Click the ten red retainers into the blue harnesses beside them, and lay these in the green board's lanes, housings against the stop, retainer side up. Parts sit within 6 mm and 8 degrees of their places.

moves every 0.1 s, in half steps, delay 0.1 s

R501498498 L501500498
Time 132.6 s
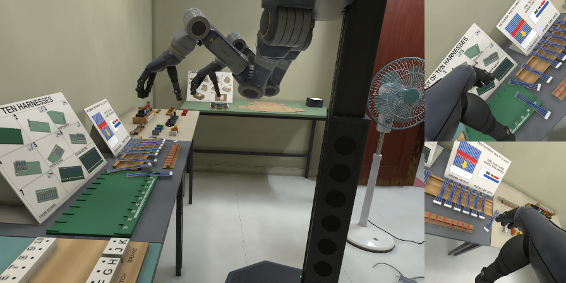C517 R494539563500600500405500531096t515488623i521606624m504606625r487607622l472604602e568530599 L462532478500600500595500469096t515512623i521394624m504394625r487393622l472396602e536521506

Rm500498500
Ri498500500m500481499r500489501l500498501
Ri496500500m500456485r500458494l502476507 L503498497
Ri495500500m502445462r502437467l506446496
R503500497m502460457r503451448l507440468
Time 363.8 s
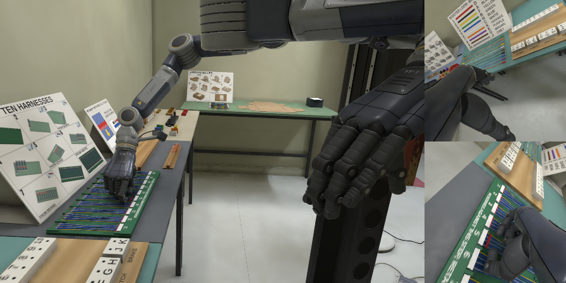C517 R443602439500600500497500400013t517527606i517567607m506543574r490541566l479539560e477498509 L543534325500600500594500533096t515512623i521394624m504394625r487393622l472396602e507487370

hold
Rt500505500i500496500
R500500500
Ri501495500
R502500501i501495500
R502502501t500501500i500495500
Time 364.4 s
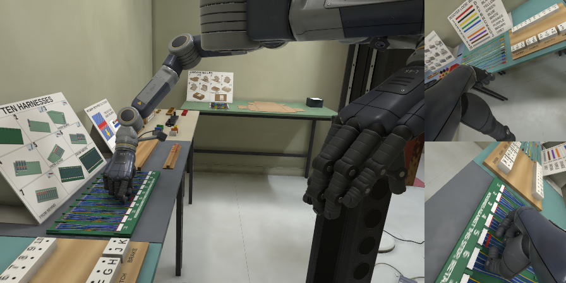C517 R443602439500600500497500400006t517531606i518563607m506543574r490541566l479539560e477499509 L542534325500600500594500533096t515512623i521394624m504394625r487393622l472396602e507487370

Rt500502500i500495500
R504500499t500503500i500495500
R506498500t501503500i501495500
R508498500t501503500i501495500
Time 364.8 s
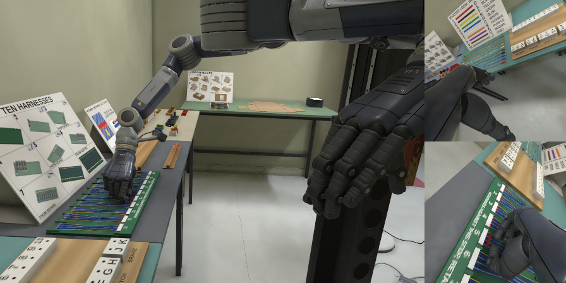C517 R443603439500600500497500400001t517534606i518557608m506543574r490541566l479539560e477499509 L543534325500600500594500533096t515512623i521394624m504394625r487393622l472396602e507487370

R510498501t500503500i500495500
R512498501t500503500i500496500
R512498501t500503500i500498500
R510500501t500504500
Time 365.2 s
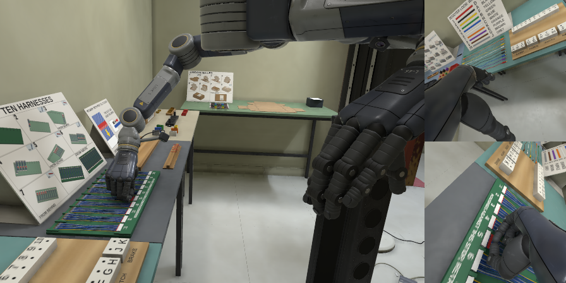C517 R445602439500600500497500400000t518537607i519552608m506543574r490541566l479539560e477498510 L543534325500600500594500533096t515512623i521394624m504394625r487393622l472396602e507487370

R508500500t500504500
R508500500t500502500
R508500500t501502498i501497498m500501499r500500499l500500499
R512498501500500500500t501504497i501494497m500500497r500500497l500500498
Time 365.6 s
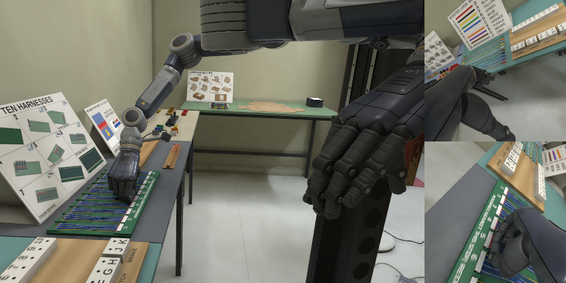C517 R446602439500600500497500400000t517540607i519552608m506543574r490541566l479539560e477498510 L542534325500600500594500533096t515512623i521394624m504394625r487393622l472396602e507487370

R518498501t501506496i501493496m500500497l500500497
R523498500m500500497r500500497
R525498499m500500497r500500497l501501497
R528498497m500500497r500500497
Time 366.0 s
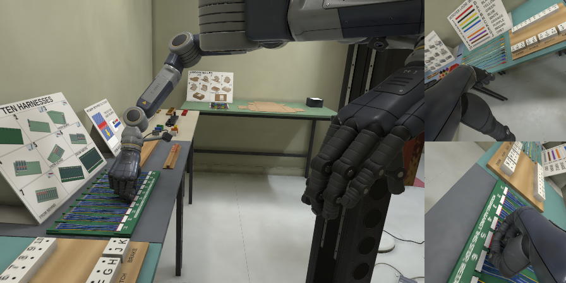C517 R446602440499600500496500400000t518541606i519552609m506544570r490541563l479539557e478497511 L542534325500600500594500533096t515512623i521394624m504394625r487393622l472396602e507487370

Rm500500497r500500497l501501498
R518500496m500500497r500500497l500500498
R507502496m500500497l500500498
R499500496m500500497r500501497l500500498
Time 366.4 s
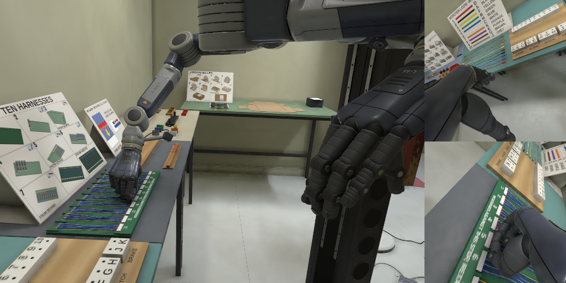C517 R446602440499600500496500400000t518541606i519552609m506544567r490541559l479540553e478497511 L542534325500600500594500534096t515512623i521394624m504394625r487393622l472396602e507487370

R497498497t500500499i501497498m500500497l500501498
R494496500m500501499r499502499l500501500
R489496501m500501502r499501501l500500501
R490498499i500498499m500500503r500500502l500500502
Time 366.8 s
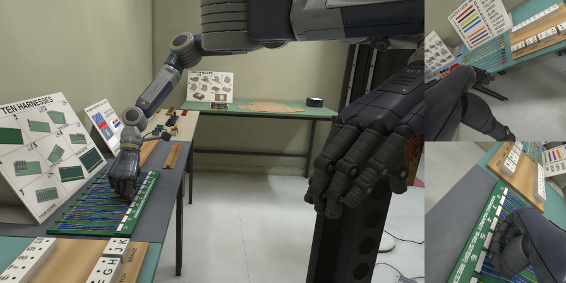C517 R445602440500600500497500400000t517540605i520551608m507544564r490542557l479541552e477498510 L543534325500600500594500533096t515512623i521394624m504394625r487393622l472396602e507487370

R496498499m500500503r500499502
Rr500499502l500500502
hold
Rm500500501r500500501
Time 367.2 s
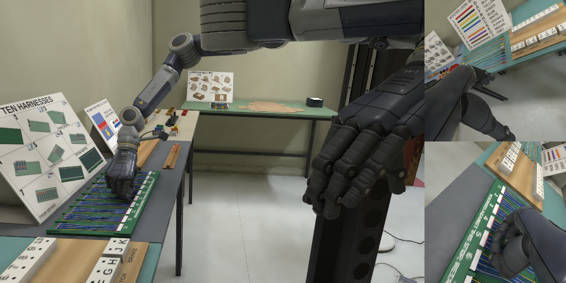C517 R444602439500600500497500400000t517540605i519551608m507544567r490541560l478541554e477498509 L543534325500600500594500533096t515512623i521394624m504394625r487393622l472396602e507487370

R501490502t500499500i500501499r500500501
R502474507500502500500t500493502i499509500m500500502r500500502l501499502
R505468520500508500500t499486501i498517500m500501504r500499505l501498503
R510480538500518500500t500485501i498518500r500499505l500499504
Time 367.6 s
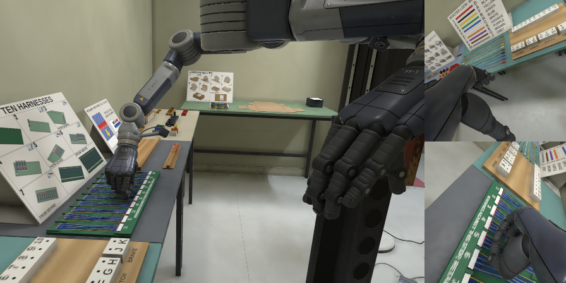C517 R444597441500600500494500400004t517533607i518560608m507544569r490541563l479539557e477493512 L542534325500600500594500533096t515512623i521394624m504394625r487393622l472396602e507487370

R515492560500526500500t500489501m500500502r500499503l500499502
R517498575500532500500t500495500m500499503r500500501l500500502
R519498584500534500500
R518498586500536500500t500500499
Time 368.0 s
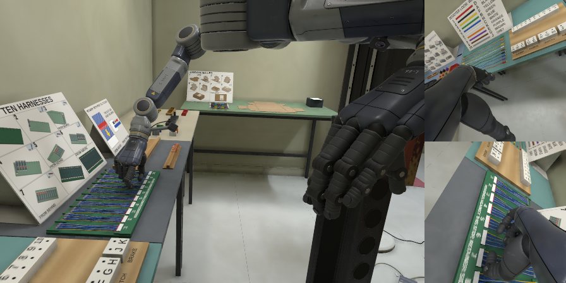C517 R447596457500600500472500404020t517522607i517572608m507544573r490540566l478539560e484489525 L543534325500600500594500533096t515512623i521394624m504394625r487393622l472396602e507487370

R519500584500536500500i500499500
R521500584500536500500
R518498586502536501500
R518498586502534501500
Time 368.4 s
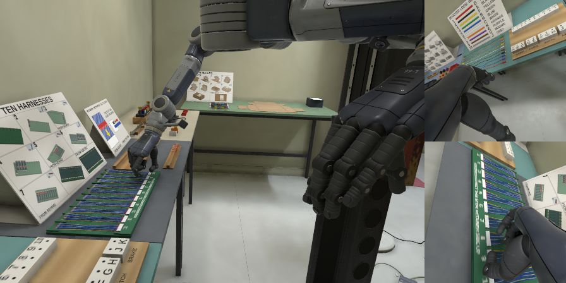C517 R450596476500600500446500416019t517523606i517571607m507544574r490540566l478539560e495487538 L543534325500600500594500533096t515512623i521394624m504394625r487393622l472396602e507487370

R519500584500534500500
R519500584500536500500
R519500584500536500500
R518498586500536500500
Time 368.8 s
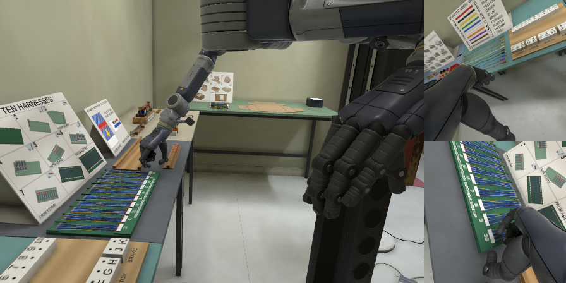C517 R454597495500600500426500433019t517523606i517571607m507544574r490540566l478539560e508486548 L543534325500600500594500533096t515512623i521394624m504394625r487393622l472396602e507487370

R521498584500536500500
R521498584502536501500
R519500584502536501500
R519500584500536500500
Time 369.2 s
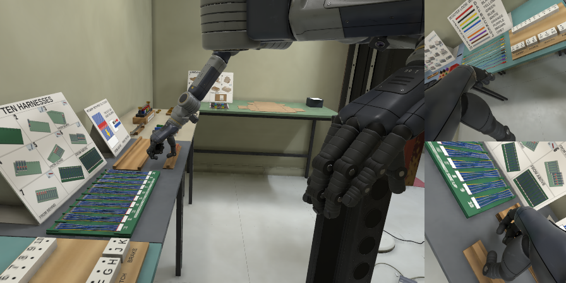C517 R457596514499600500410500456019t517523606i517571607m507544574r490540566l478539560e521485554 L543534326500600500594500533096t515512623i521394624m504394625r487393622l472396602e507487370

R519498584501536498500
R519498584501534498500
R517498583500534500500
R517498581500534500500
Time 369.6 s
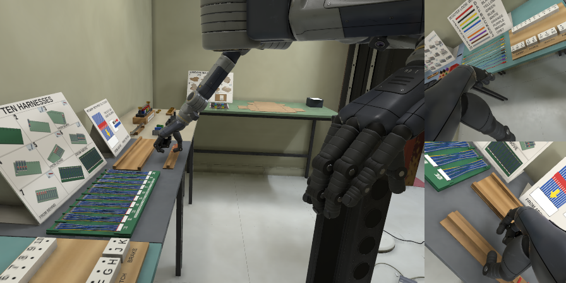C517 R460597532500600500402500482019t517523606i517571607m507544574r490540566l478539560e531485557 L542534326500600500594500533096t515512623i521394624m504394625r487393622l472396602e507487371

R515502568502530501500
R512508547502520501500
R508508525500512500500
hold
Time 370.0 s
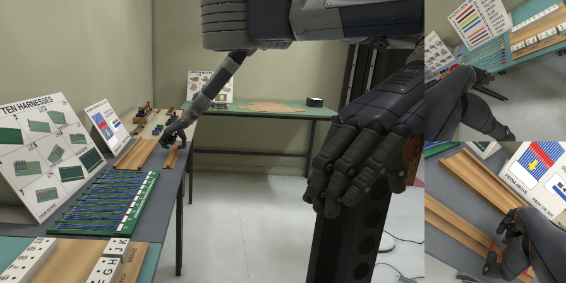C517 R463598544500600500400500498019t517523606i517571607m507544574r490540566l478539560e535486557 L543534326500600500594500533096t515512623i521394624m504394625r487393622l472396602e507487371

hold
R502498499
hold
R502502499
R501508498
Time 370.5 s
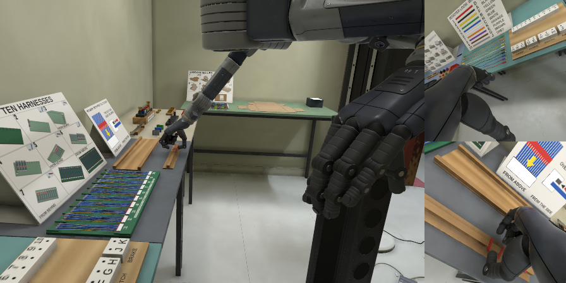C517 R463598544500600500400500499019t517523606i517571607m507544574r490540566l478539560e535486557 L542534325500600500594500533096t515512623i521394624m504394625r487393622l472396602e507487371

R501514498
R501514496
R502508499502502501500
R502502499
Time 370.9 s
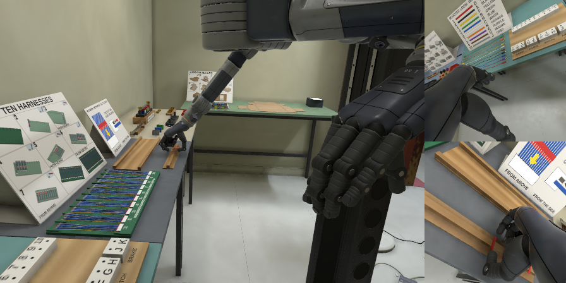C517 R462601544500600500400500499019t517523606i517571607m507544574r490540566l478539560e535489557 L542534326500600500594500533096t515512623i521394624m504394625r487393622l472396602e507487371

hold
hold
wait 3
R503498497
hold
